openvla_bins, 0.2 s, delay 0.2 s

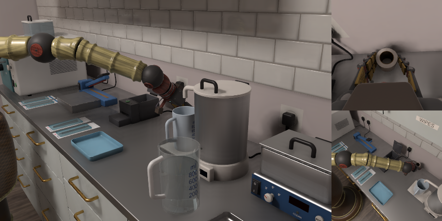R 117 17 1341, 59 50 63, 60 24 -76, 65. Camera 519, -4 -94 -34

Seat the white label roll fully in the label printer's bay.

127 122 126 128 128 128 117
